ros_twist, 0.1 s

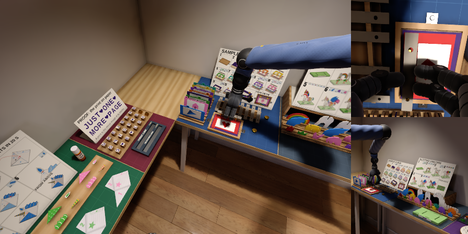R 824 -253 841, -1 -1 -100, -94 34 0, 13, tips 0 -19 159, 15 16 160, -15 16 160. Base. Camera 136 1 1581, 65 6 -75, 9 -100 0

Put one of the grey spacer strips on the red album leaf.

twist: {linear: {x: -0.001, y: 0.001, z: -0.029}, angular: {x: 0.00, y: 0.00, z: 0.00}}
gripper: {position: 0.000}
thumb: {thumb_x: 0.000, thumb_y: 0.000, thumb_z: 0.000}
index: {index_x: 0.000, index_y: 0.000, index_z: 0.000}
middle: {middle_x: 0.000, middle_y: 0.000, middle_z: 0.000}
cmd_vel: {linear: {x: 0.000, y: 0.000}, angular: {z: 0.00}}
